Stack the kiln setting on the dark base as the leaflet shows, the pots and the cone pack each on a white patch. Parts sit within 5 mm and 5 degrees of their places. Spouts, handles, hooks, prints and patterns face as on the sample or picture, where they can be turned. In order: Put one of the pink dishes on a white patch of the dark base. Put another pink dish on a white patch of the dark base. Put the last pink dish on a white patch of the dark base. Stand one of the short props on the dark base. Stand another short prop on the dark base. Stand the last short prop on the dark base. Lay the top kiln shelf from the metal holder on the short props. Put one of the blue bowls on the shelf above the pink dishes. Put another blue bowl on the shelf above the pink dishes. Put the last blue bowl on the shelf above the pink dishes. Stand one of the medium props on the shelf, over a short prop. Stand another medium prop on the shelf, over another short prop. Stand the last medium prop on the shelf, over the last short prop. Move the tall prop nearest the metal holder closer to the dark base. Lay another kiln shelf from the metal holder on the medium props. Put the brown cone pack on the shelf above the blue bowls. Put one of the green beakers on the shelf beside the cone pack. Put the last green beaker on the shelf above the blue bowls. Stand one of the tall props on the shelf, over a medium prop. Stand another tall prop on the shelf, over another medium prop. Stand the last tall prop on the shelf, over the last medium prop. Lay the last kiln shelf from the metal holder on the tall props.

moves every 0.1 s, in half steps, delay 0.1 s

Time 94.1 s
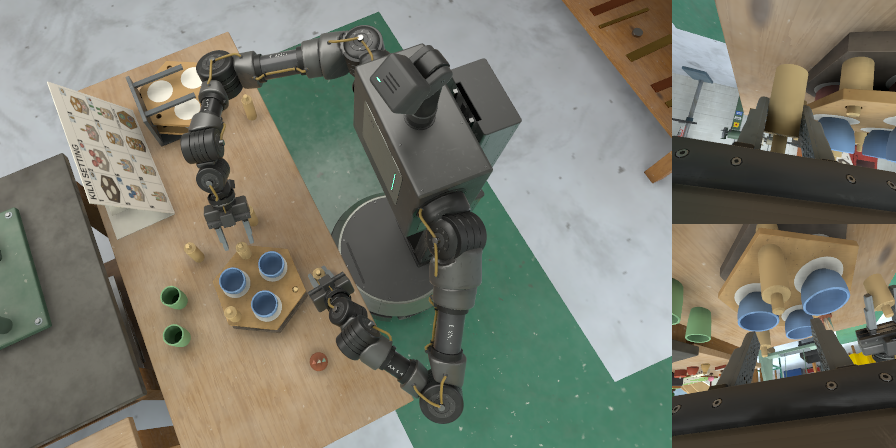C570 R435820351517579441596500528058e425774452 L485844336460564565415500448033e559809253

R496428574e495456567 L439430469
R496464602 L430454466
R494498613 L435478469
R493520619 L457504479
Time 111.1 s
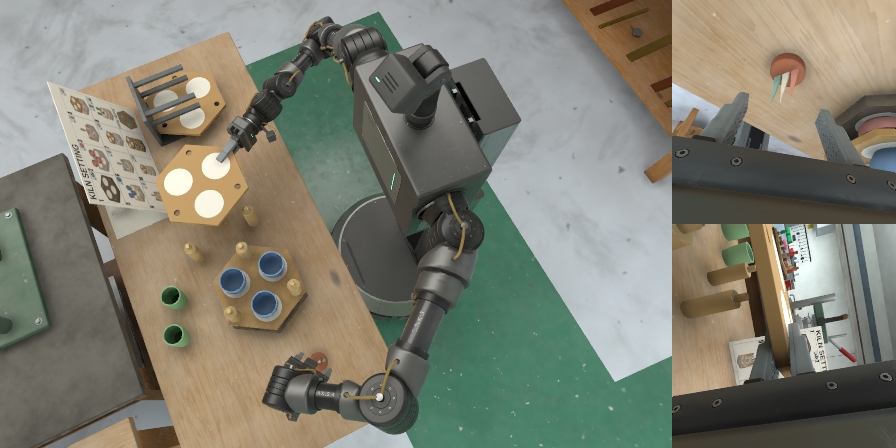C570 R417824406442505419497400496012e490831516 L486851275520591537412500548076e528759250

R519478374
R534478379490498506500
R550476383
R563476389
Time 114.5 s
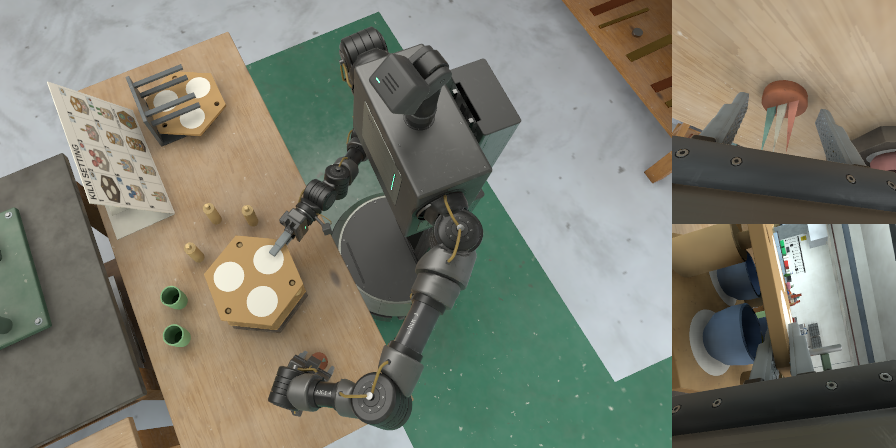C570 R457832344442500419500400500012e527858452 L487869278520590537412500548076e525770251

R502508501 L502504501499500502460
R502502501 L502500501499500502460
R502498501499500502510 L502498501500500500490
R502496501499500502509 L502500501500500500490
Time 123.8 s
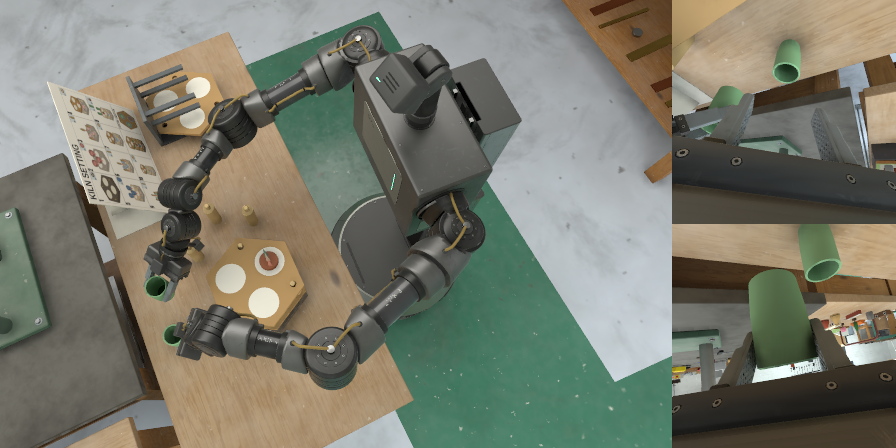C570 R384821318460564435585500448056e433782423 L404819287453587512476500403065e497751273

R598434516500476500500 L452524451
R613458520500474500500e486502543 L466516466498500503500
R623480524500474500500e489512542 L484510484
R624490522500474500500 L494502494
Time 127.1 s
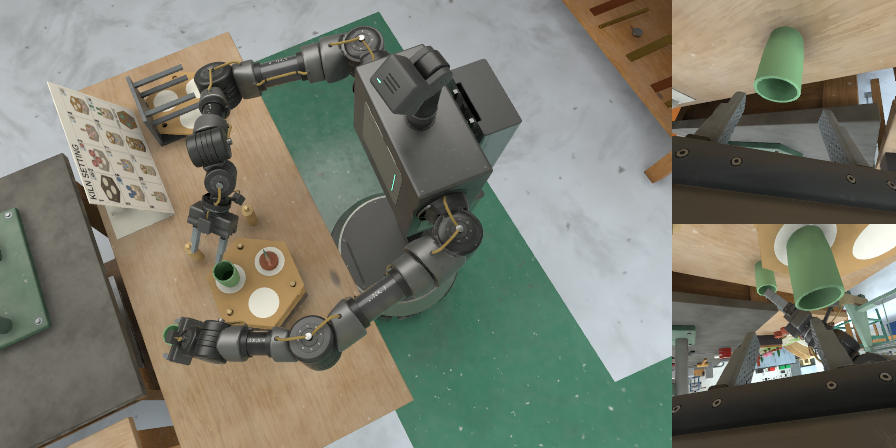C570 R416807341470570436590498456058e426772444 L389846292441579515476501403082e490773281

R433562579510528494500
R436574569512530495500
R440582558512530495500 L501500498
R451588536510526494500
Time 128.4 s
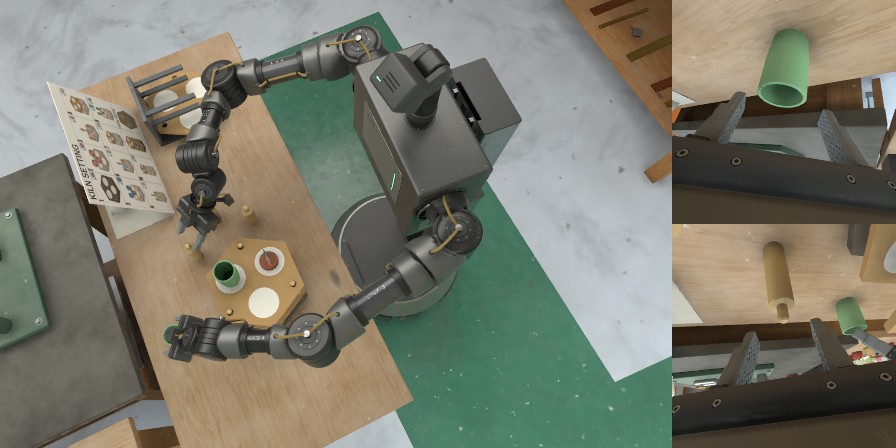C570 R397837357457579456572500431058e427785449 L389847293441579515476501403082e490774282

L484550511
L482560508
L484552507
L491534504499500502460
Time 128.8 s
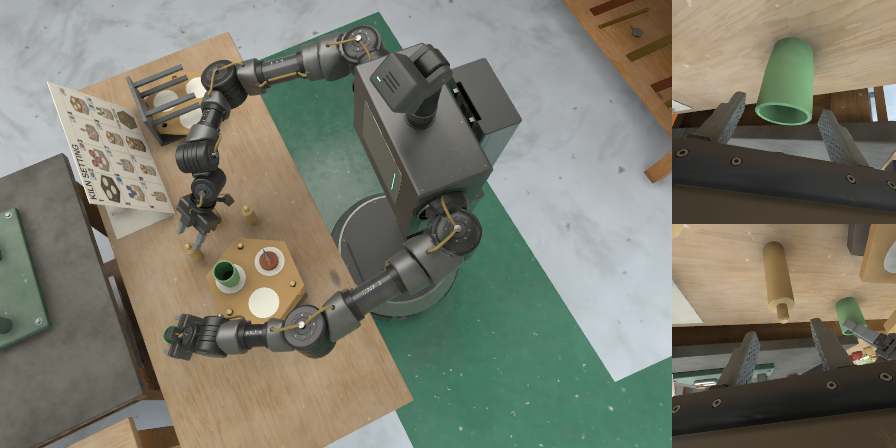C570 R397837357457579456572500431058e427785449 L385857295440579515476500403082e486782291

L497516501499500502460
R503500499 L498508499500500500460
L498502499500500500460
L499500502500500500460
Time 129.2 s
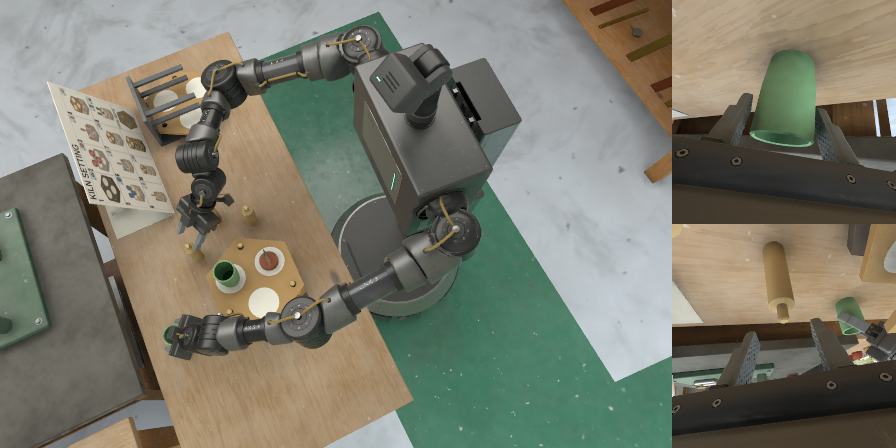C570 R397837357457579456572500431058e427785449 L384860295440579515476500403055e485784293

L500500500500500500490
L500500500500500500490
L500500500500500500490
hold
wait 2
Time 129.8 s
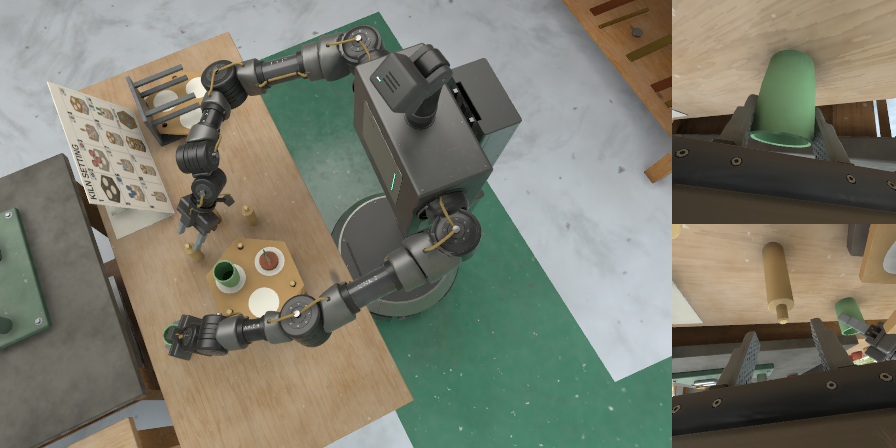C570 R397837357457579456572500431058e427785449 L384860295440579515476500403055e485784293

L502484501
L502466501
L500436500500502500500
L502412501500504500500e506436466
Re497494501 L505394503500506500500e511422462
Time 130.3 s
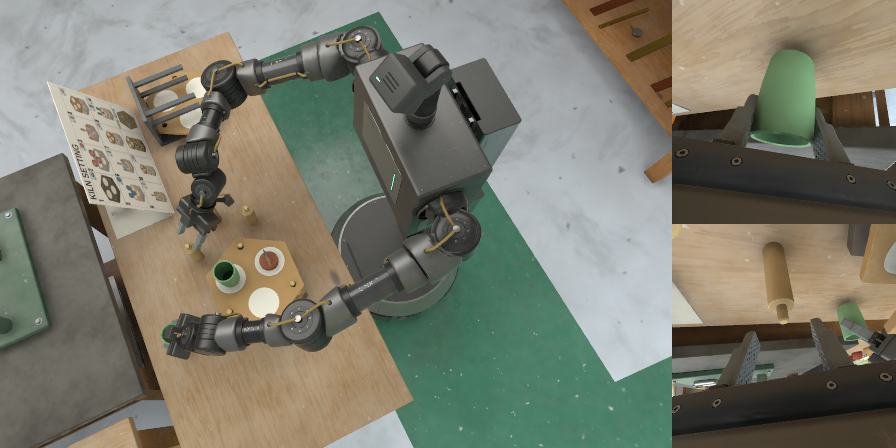C570 R397837357457579456572500431058e427786449 L384852295440579515475500403055e486776288

L515388506500508500500
L531392511501510498500
R500498500 L549400515501510498500
L569416520500510500500
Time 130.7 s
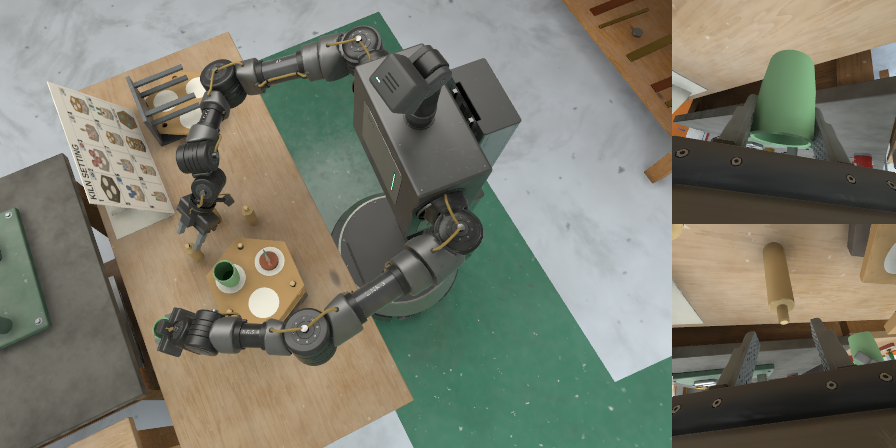C570 R397837357457579456572500431058e427785450 L388830297441579518470500405055e492761278

L584430526500510500500e564452431
L597444529500510500500e569456434
L603452530501510498500
L606458532501510498500
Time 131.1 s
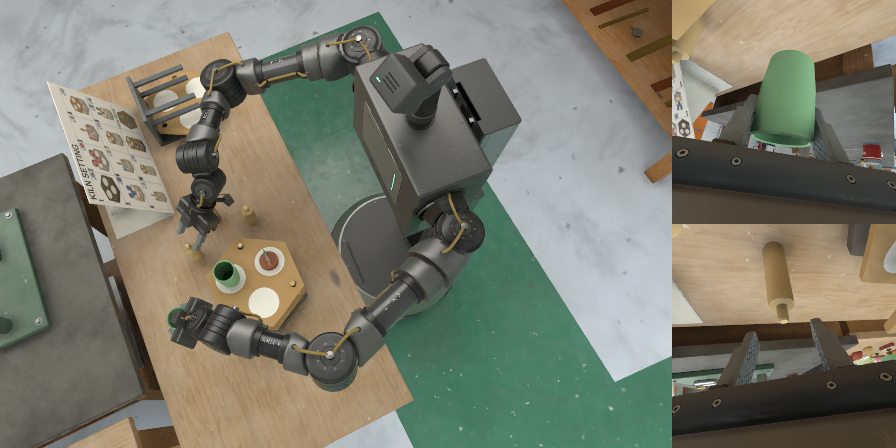C570 R397837357457579456572500431058e427785450 L406817302442579521464499407055e505753264

L604458533501510498500
L604458533501510498500
L605462531501512498500e563474463
L606466532500512500500e564476466
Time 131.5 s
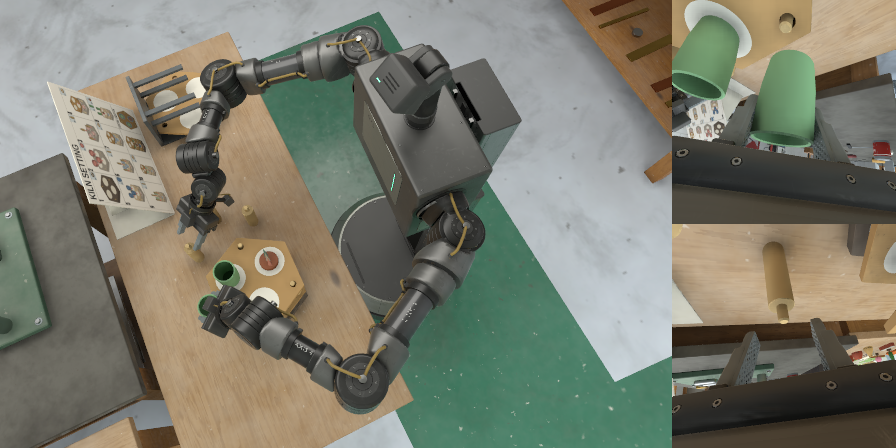C570 R397837357457579456572500431058e427785450 L427808308444579525458499409055e518748256

L605480531501510498500e558482472
L590512528501508498500
L568540522
L540554512
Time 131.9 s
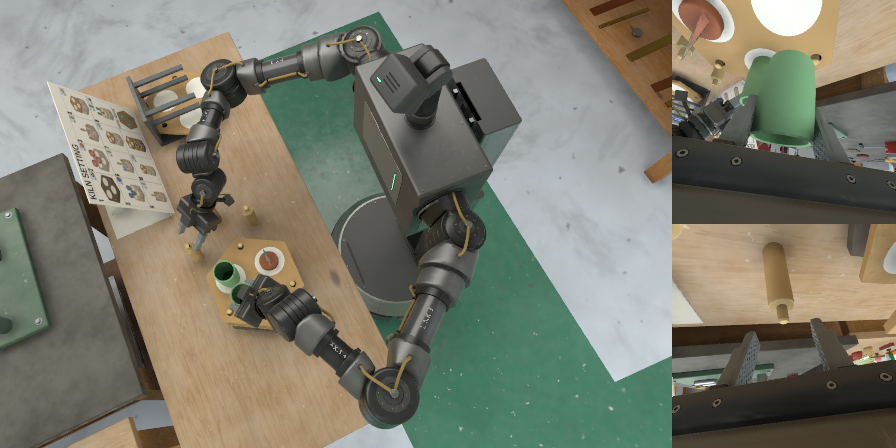C570 R397837357457579456572500431058e427785450 L446807314446579529453499412055e528748251

L514544504
L502526501
hold
hold
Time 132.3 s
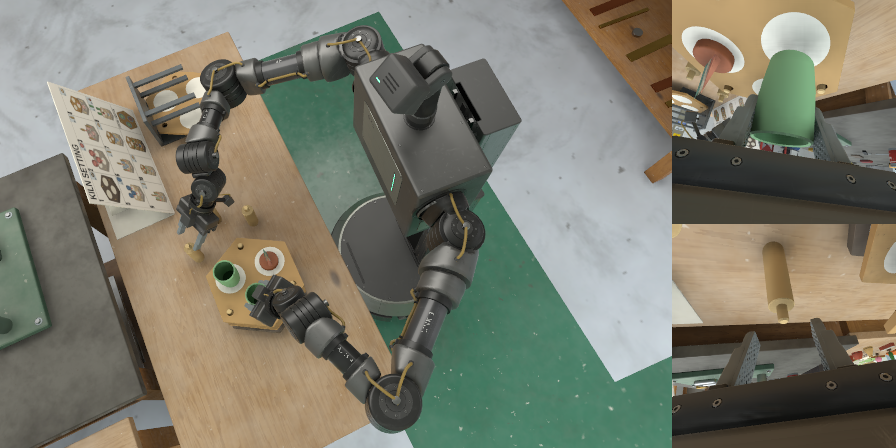C570 R397837357457579456572500431058e427785450 L449814315446579529452500412055e528752250

hold
hold
R498512496 L500508500500502500500
R494528494 L500518500
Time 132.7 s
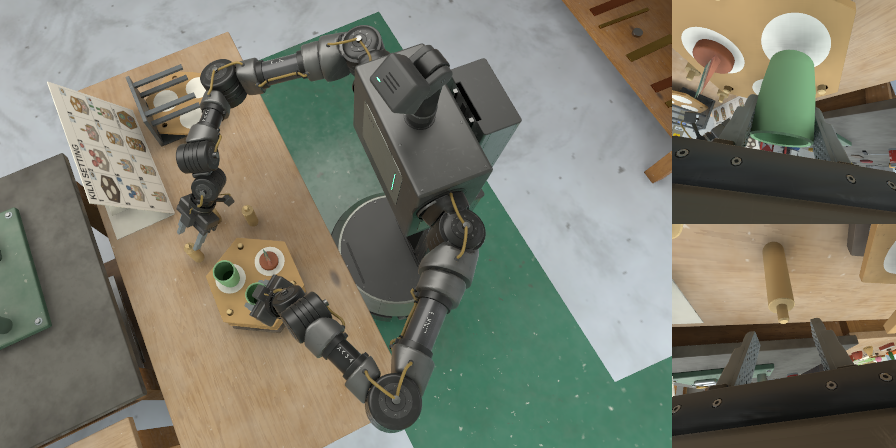C570 R397837357457579456572500431058e427785449 L449814315446579529452500412055e528752250

R492550490 L501528498
R489564487498500499500 L501532498
R489570487 L502526501
R489566487 L502516501500500500516
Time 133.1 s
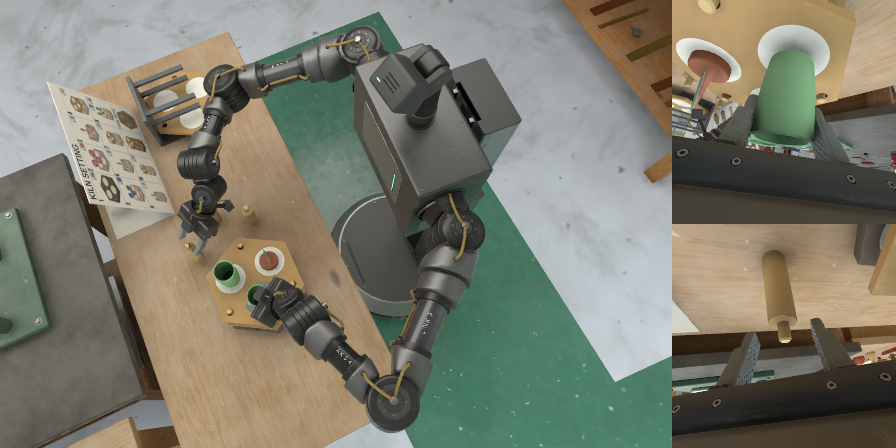C570 R395847355458579456572500431058e429792448 L449820315446579530451500413055e528756250

R492548490 L500506500
R496530495500500500460
R498514499500500500460
R501506498500500500460
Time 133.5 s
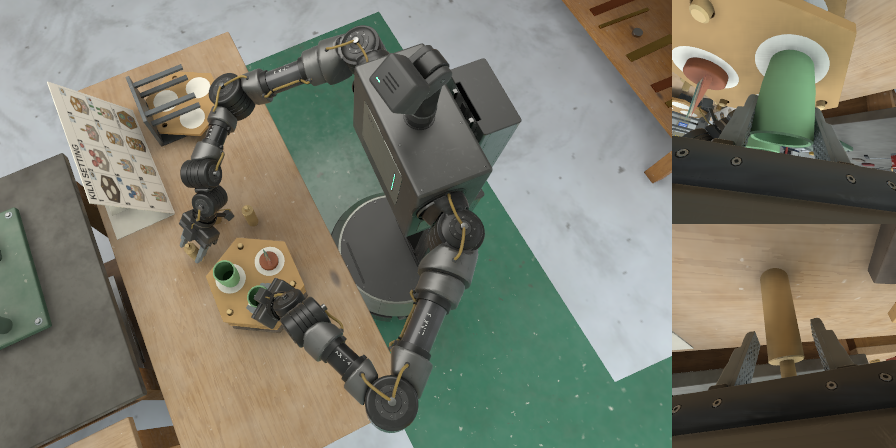C570 R393856353458579456572500431048e431796446 L449822315446579530452500413055e528757249

R500502500500500500460
hold
R500500500
hold
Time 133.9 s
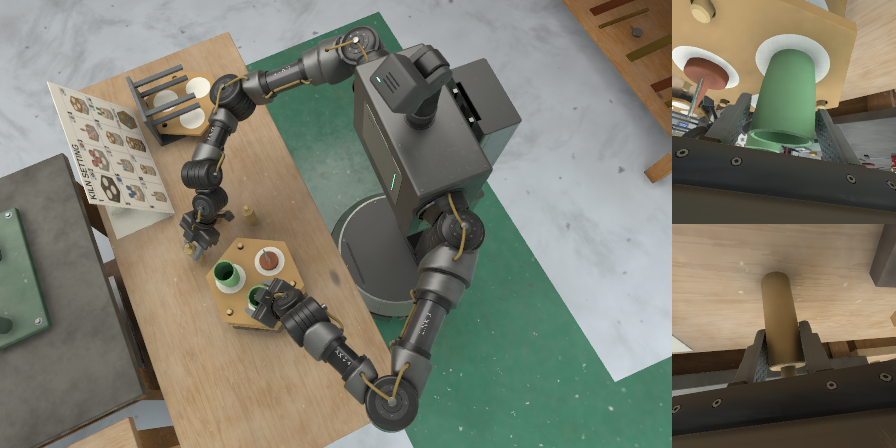C570 R393857353458579456572500431033e431796446 L449821315446579530452500413071e528757249

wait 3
R500484500e495486501 L502486501
R500464500e491474499 L505470499
R498430499499496502500e486458504 L521450492500502500500
R503406499499490502500e484448504 L543446481500506500500
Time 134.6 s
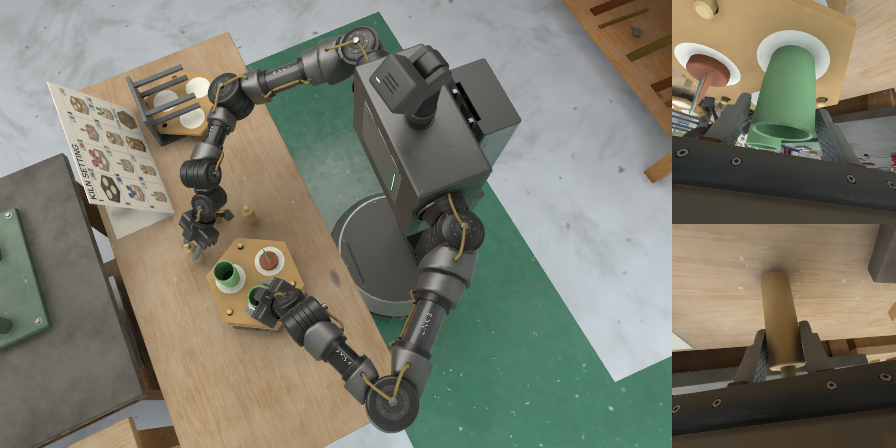C570 R393853353458579456572500431033e429792447 L450818314446579530452500413071e530754249

R503388499500484500500e482436508 L571470465498510499500
R506382497500480500500e483430506 L591502456498512496500
R507380492500476500500 L600528452498514496500
R510382487500474500500 L596540455499514495500
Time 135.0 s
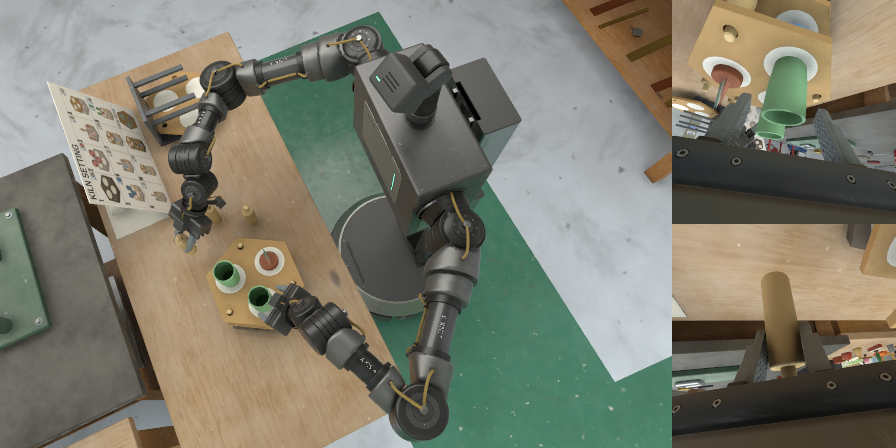C570 R394831353463579450580500440033e426779448 L465813307450580532446499416071e548754243

R518386478500474500500 L592542459499514495500
R530392462500474500500 L582536463498512496500
R542408444500474500500 L561526471
R554420428500474500500e509436441 L542518480
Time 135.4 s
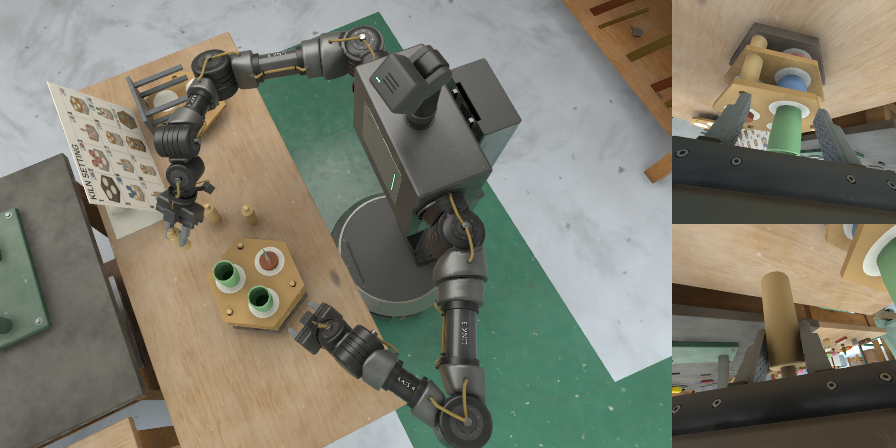C570 R398808347473579444590500455033e425765442 L482821299454582535438500421071e567759241

R562440418500476500500e515434432 L519510491
R563450412500476500500e521438429
R566458411500476500500
R566456411499474502500
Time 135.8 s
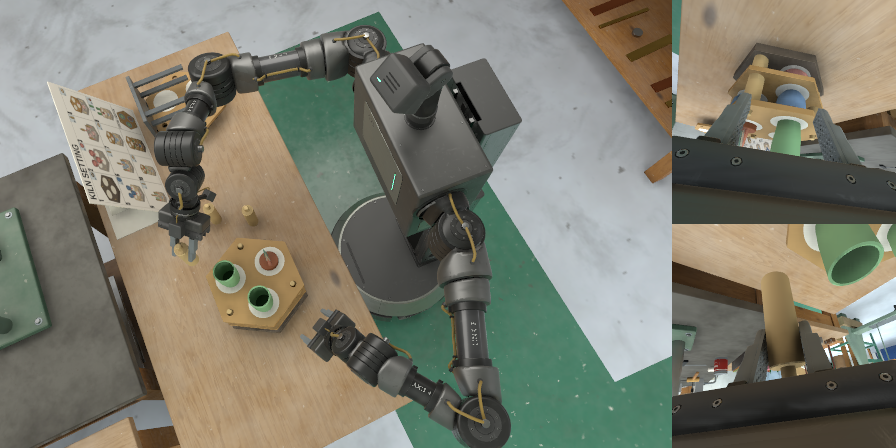C570 R410797330483579441596500472033e429753427 L486823297455582535438500421071e570760241

R569462411499474502500
R569474411500476500500
R564510419500476500500
R551550433500476500500
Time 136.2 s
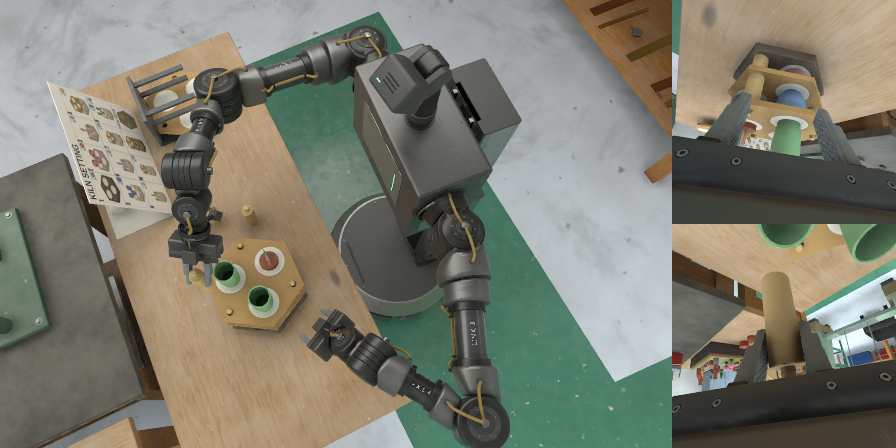C570 R424790312493579439599500489033e437749411 L486823297455582535438500421071e570760241

R532584458498480499500
R513592482498486499500
R503578499 L499498502500502500500
R500552504
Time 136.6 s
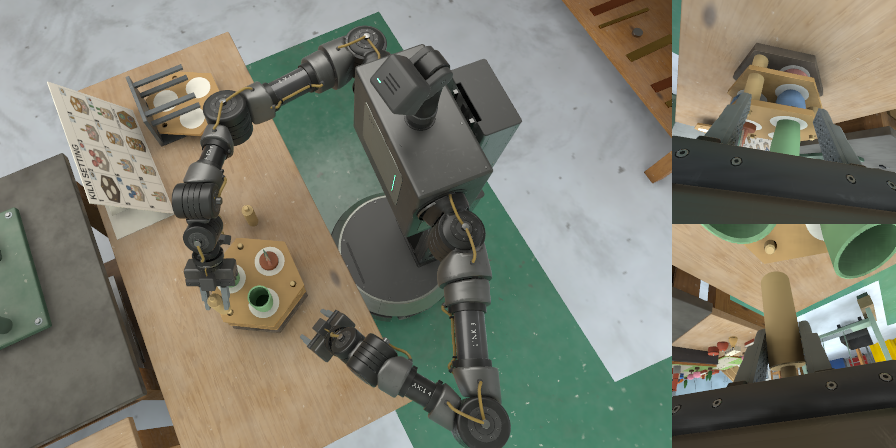C570 R430806304501579438600500502033e439760407 L486823297455582535438500421071e570760241

R501526503
R502508501 L502500501
hold
hold
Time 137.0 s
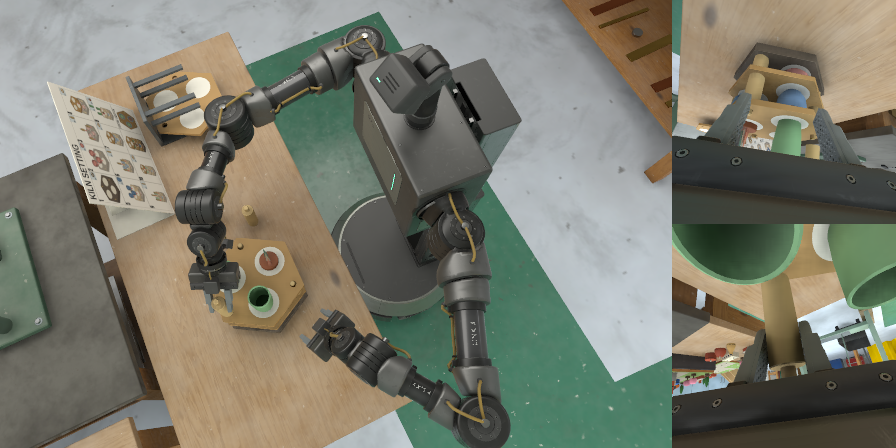C570 R430812304501579438600500502033e438762407 L486823297455582536438500422071e570760241

hold
hold
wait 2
R499496502
hold
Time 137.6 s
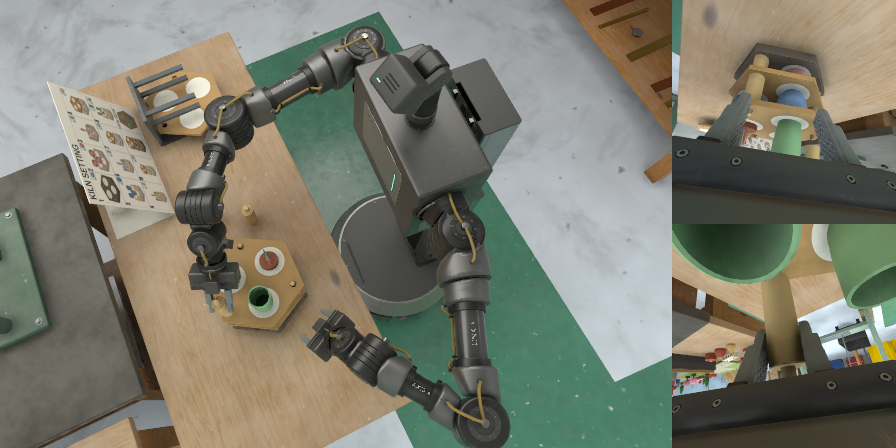C570 R430811304501579438600500502033e438762407 L486823297455582536438500422071e570760241

hold
hold
R503506499
R504516500
R504524500
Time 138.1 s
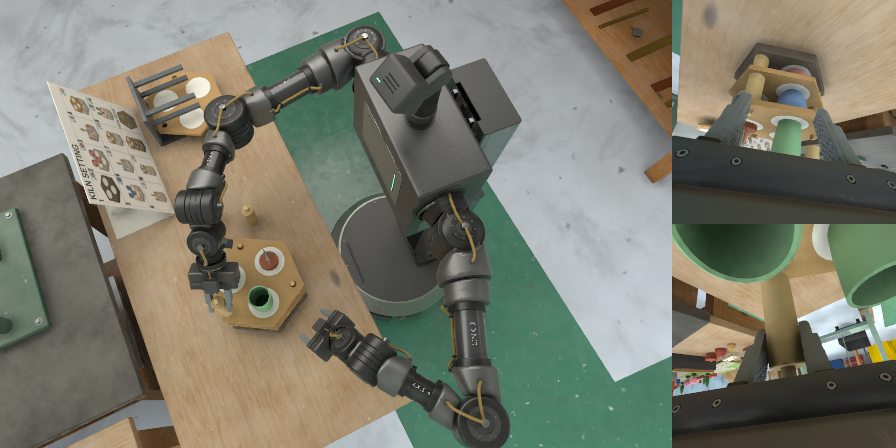C570 R430812304501579438600500502033e438763407 L486823297455582536438500422071e570760241

R502526501
R500524500
R500520500499498502514
R502510501
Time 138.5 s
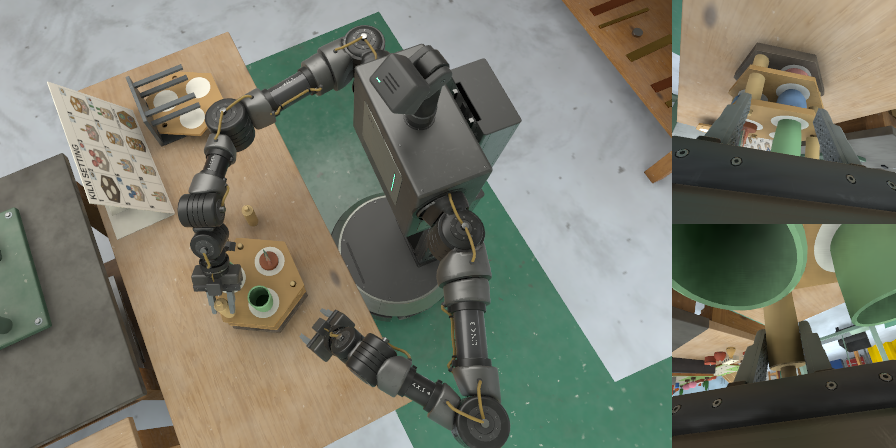C570 R430817304501579438600500502033e438766407 L486823297455582536438500422071e570760241

R502502501500500500500
hold
hold
hold
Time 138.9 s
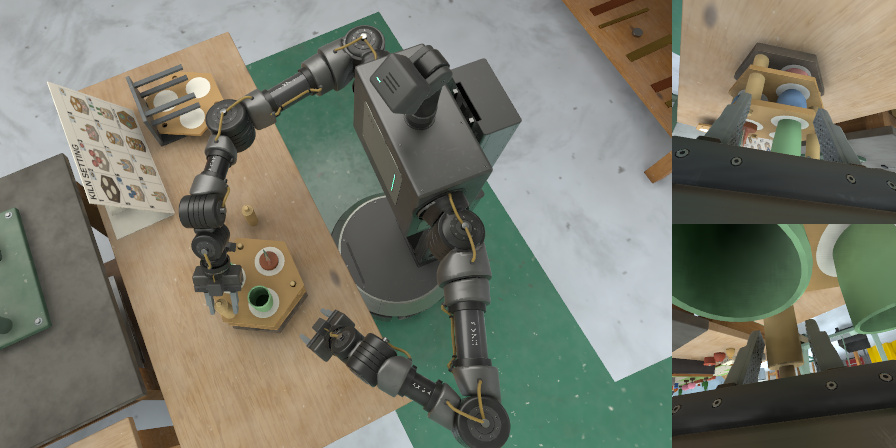C570 R430818304501579438600500502047e438767407 L486823297455582536438500422071e570760241

hold
R499482502
R499460502
R498430508
R496414519
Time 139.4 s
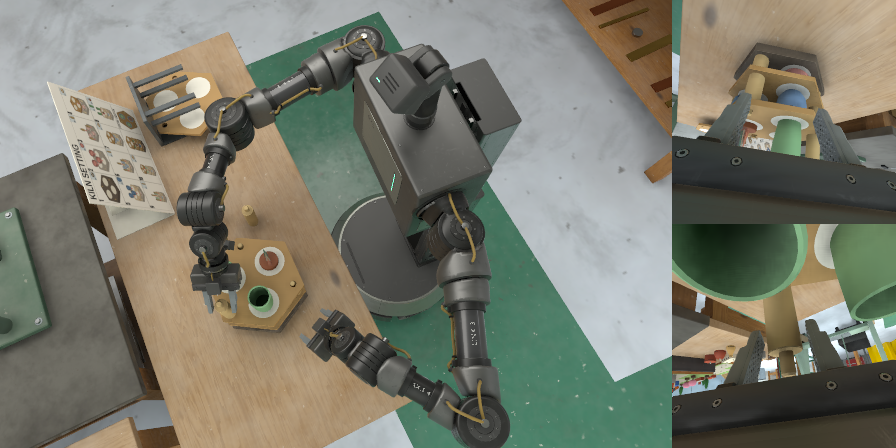C570 R430811304501579438600500502047e438762407 L486823297455582536438500422071e570760241

R487422550
R478446580500500500511
R470488603
R466520610
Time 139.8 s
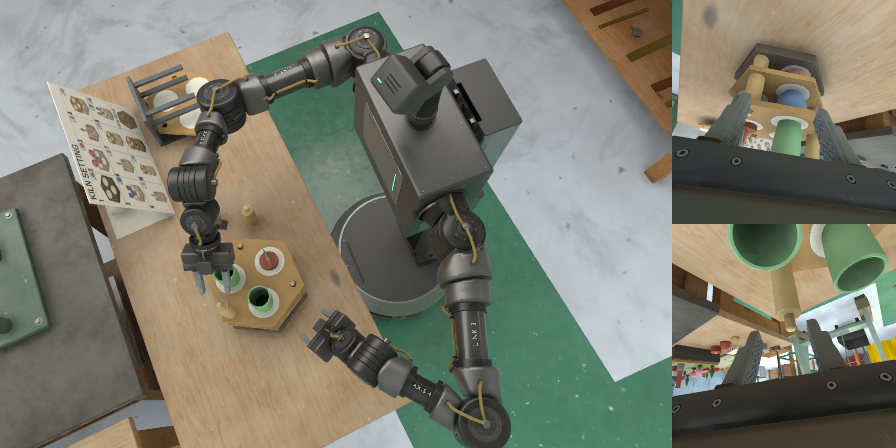C570 R427799318501578438600501502058e432758420 L486823297455582536438500422071e570760241

R467542611
R469546607e469538605
R470546606e478534608
R469544607
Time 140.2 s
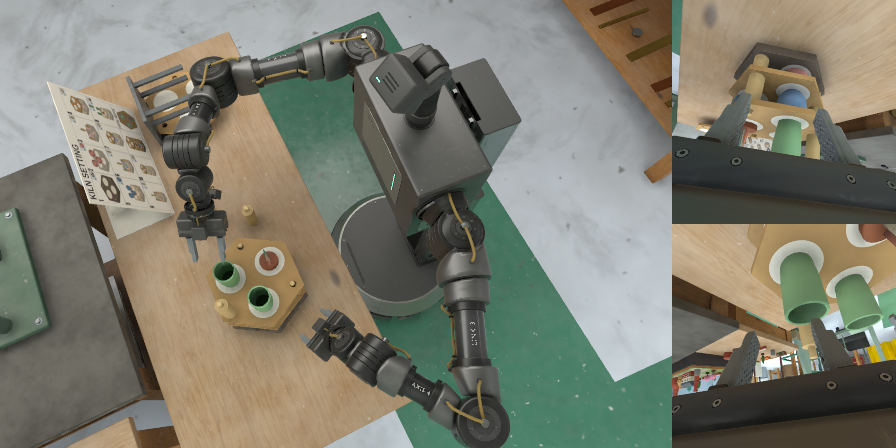C570 R420808340501578438600501502058e425766442 L486823297455582536438500422071e570760241

R471546608
R469544607
R469544607
R469544607503500499500
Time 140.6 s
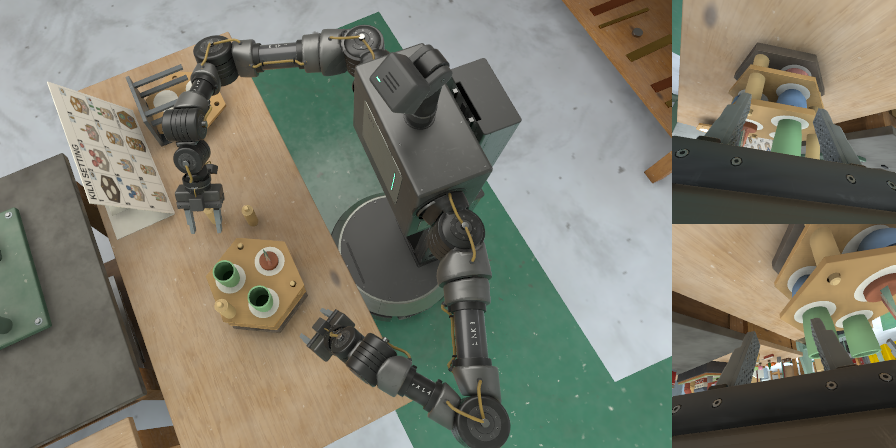C570 R414817362501578438600500502058e425773463 L486823297455582536438500422071e570760241

R469546607
R470548603
R472556595
R476560576
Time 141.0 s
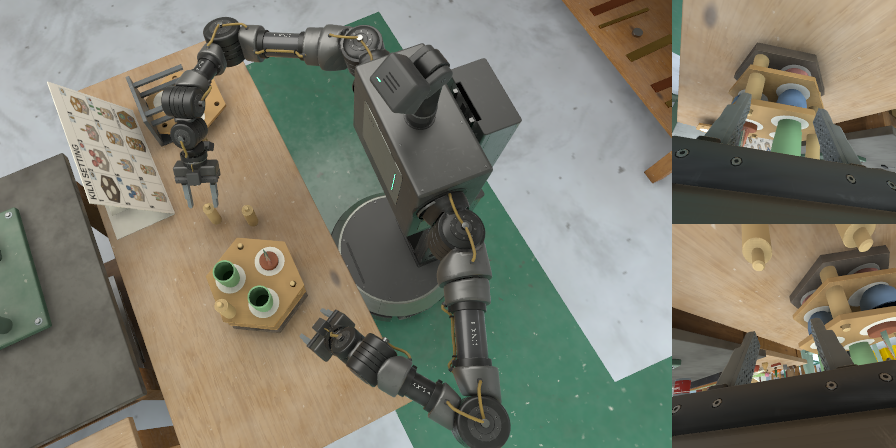C570 R408827383501579439600500502058e429779481 L486823297455582536438500422071e570760241

R484556546
R493544517
R500526500
hold
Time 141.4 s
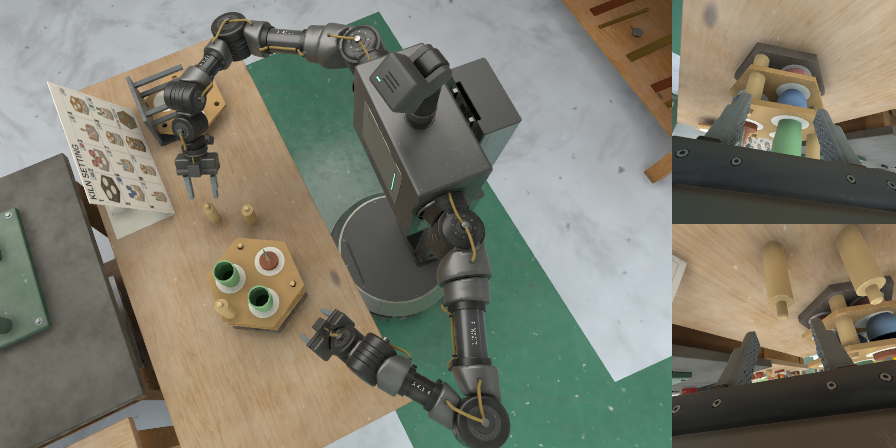C570 R405836389501579439600500502058e431783486 L486823297455582536438500422071e570760241

hold
R500500500
hold
R499508497
